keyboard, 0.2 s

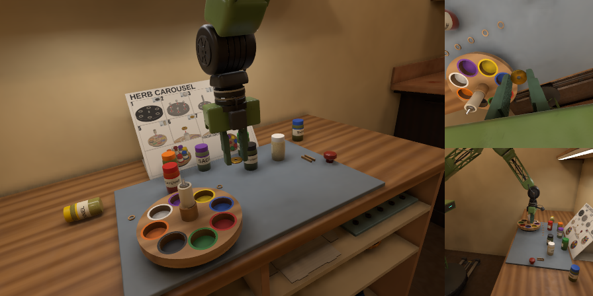R 6 244 486, 0 100 0, 95 0 31, 28. Base. Camera 372, -4 39 92, 99 11 0

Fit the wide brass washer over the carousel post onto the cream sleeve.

> a33 r13 s28 x28
